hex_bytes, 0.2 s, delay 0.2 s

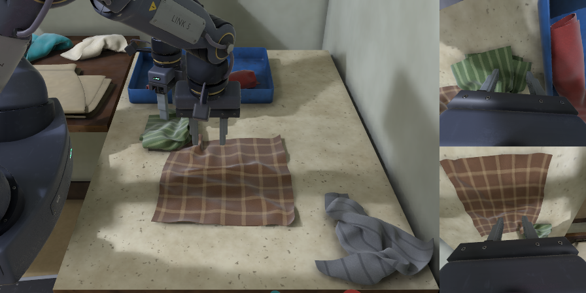R -20 493 705, 0 98 19, -100 0 0, 40. L -120 576 953, 0 100 0, 35 0 94, 60. Base. Camera 611, 0 59 81, 100 0 0

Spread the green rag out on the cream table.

800800800800800800A2E7F67FE8308008008006E0800800800
